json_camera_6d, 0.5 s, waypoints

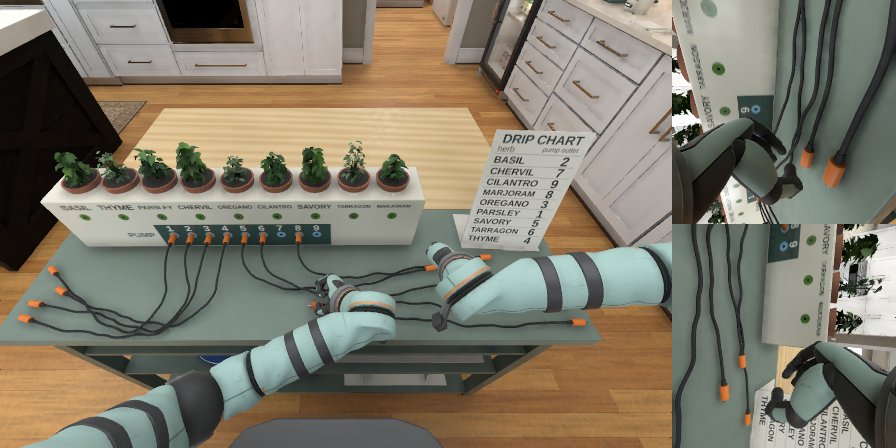R 235 83 604, 57 28 77, -45 -68 58, 8, tips 15 25 91, 15 54 92, 5 37 62. L -45 166 645, -64 49 59, -2 76 -65, 8, tips 15 -25 91, 15 -54 92, 6 -36 62. Base. Head 0 45. Camera 1411, 0 -65 -76
{"right": {"position": [0.235, 0.083, 0.604], "rotation": [-0.682, 0.682, 0.263, -0.452, -0.676, 0.581], "gripper": 0.008, "thumb": [0.015, 0.025, 0.091], "index": [0.015, 0.054, 0.092], "middle": [0.005, 0.037, 0.062]}, "left": {"position": [-0.045, 0.166, 0.645], "rotation": [0.767, 0.427, 0.480, -0.018, 0.761, -0.649], "gripper": 0.008, "thumb": [0.015, -0.025, 0.091], "index": [0.015, -0.054, 0.092], "middle": [0.006, -0.036, 0.062]}, "base": [0.000, 0.000, 0.000], "head": [0.000, 0.778]}

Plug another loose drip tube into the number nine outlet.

{"right": {"position": [0.236, 0.083, 0.604], "rotation": [-0.683, 0.682, 0.263, -0.452, -0.677, 0.581], "gripper": 0.009, "thumb": [0.016, 0.025, 0.090], "index": [0.015, 0.054, 0.092], "middle": [0.005, 0.037, 0.063]}, "left": {"position": [-0.045, 0.176, 0.656], "rotation": [0.765, 0.423, 0.486, -0.007, 0.760, -0.650], "gripper": 0.007, "thumb": [0.016, -0.025, 0.090], "index": [0.015, -0.054, 0.092], "middle": [0.006, -0.036, 0.062]}, "base": [0.000, 0.000, 0.000], "head": [-0.001, 0.777]}
